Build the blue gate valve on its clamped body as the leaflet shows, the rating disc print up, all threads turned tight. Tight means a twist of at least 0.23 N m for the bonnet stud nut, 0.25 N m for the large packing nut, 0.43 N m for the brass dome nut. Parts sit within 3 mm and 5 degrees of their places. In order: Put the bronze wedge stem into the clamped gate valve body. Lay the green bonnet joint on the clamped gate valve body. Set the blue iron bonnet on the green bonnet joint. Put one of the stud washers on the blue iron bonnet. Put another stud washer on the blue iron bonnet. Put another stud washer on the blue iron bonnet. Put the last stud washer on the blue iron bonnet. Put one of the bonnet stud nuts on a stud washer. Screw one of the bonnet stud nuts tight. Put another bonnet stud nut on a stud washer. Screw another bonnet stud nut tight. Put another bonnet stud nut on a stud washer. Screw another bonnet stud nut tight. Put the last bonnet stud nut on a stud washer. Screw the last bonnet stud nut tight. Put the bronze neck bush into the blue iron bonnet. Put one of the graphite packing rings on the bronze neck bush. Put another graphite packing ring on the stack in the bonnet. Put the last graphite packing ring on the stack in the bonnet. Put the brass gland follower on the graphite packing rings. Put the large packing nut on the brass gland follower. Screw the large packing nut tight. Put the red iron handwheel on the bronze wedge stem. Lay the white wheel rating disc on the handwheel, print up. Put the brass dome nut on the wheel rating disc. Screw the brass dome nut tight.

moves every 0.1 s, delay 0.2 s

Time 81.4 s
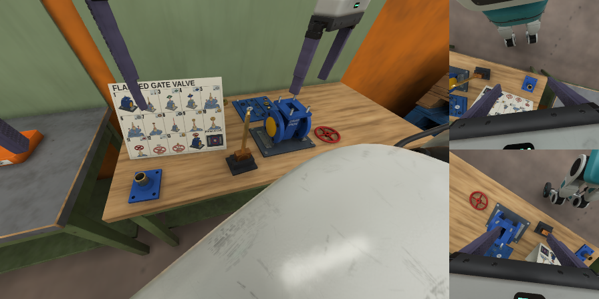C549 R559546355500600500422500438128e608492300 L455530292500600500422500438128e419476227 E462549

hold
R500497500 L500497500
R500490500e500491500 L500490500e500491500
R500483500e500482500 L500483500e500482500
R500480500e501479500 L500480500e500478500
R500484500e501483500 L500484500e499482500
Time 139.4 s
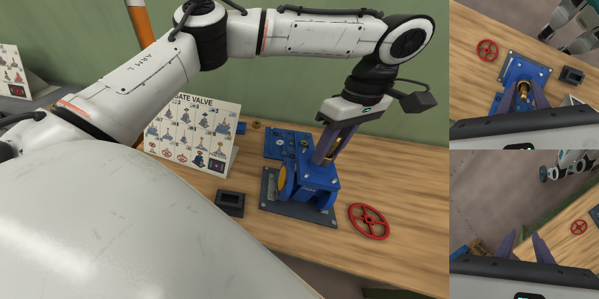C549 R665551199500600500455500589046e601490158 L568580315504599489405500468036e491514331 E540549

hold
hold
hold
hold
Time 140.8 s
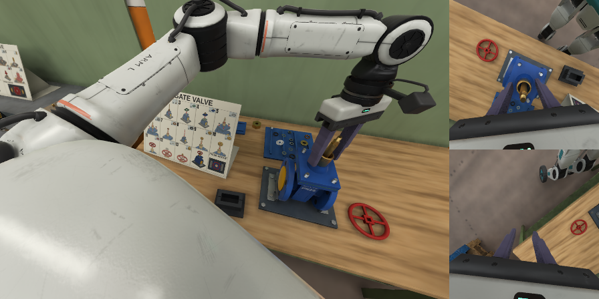C549 R665551199500600500455500589046e602490158 L569580316504599489405500468060e491514331 E540549

L500489500
L500477500
L500463500e500481493
L500454500e501476490
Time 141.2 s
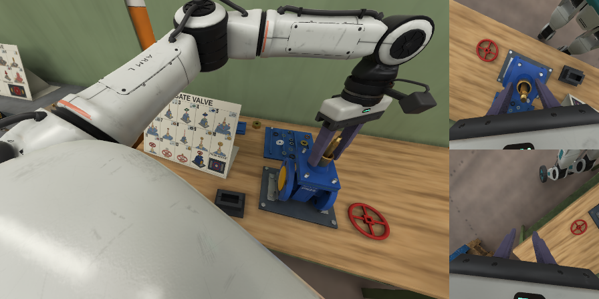C549 R665551199500600500455500589046e601490158 L569579316504599489405500468060e491514331 E540549

L498448503
L494449508
L483463522
L473480535501500501500
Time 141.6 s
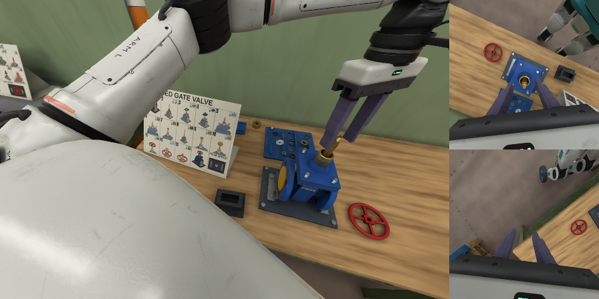C549 R665551199500600500455500589046e601490159 L568560316504599489405500468060e492505327 E540549

L468495543e472498515
L467502545502500500500
L466505545
L466505545501500501500
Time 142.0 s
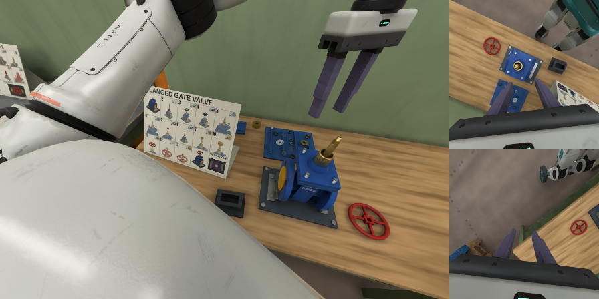C549 R665551199500600500455500589046e602490158 L558550329503599489405500468060e483501330 E540549

L466505545
L467505545502500501500e478504508
L466506544e478504507
L464507543502500501500e478504506
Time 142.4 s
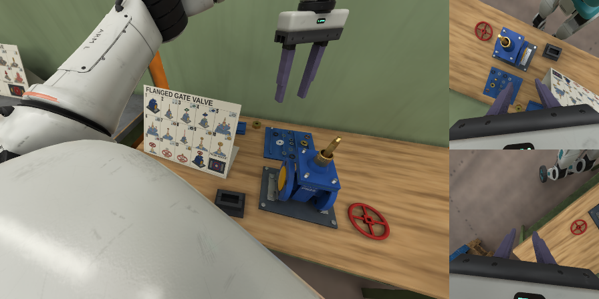C549 R665551199500600500455500589046e602490158 L543552349503600491405500468060e471505337 E540549

L462511540
L461513538
L460515536502500501500
L459516535
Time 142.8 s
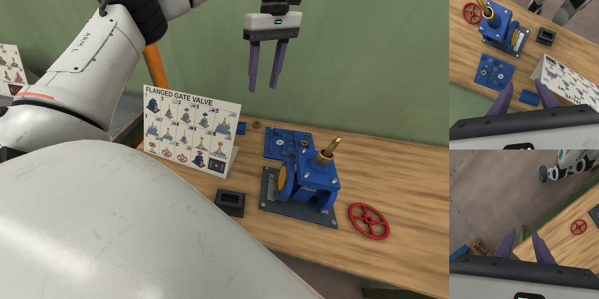C549 R665551199500600500455500589046e601490158 L527555367502600493405500469060e461507339 E540549

L459517534e476508502
L458517533501500501500
L458518531502500501500
L457521529
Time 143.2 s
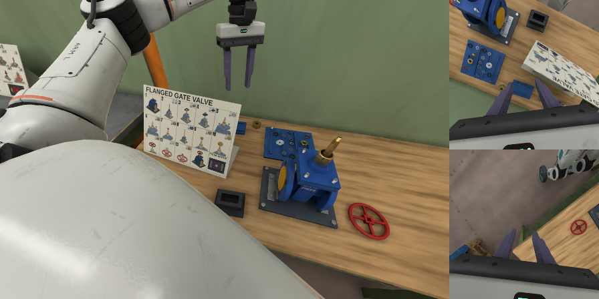C549 R665551199500600500455500589046e601490158 L509562382502600494405500469060e450511341 E540549

L456524525502500500500
L456527521
L456528519502500501500e475509497
L456528518
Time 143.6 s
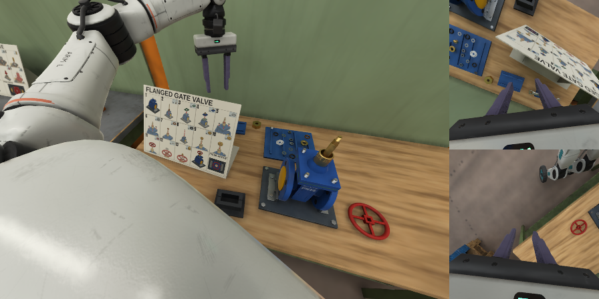C549 R665551199500600500455500589046e601490158 L490571395501600496405500469060e440517342 E540549

L456528518
L455529518501500501500
L457528517502500501500
L460525516
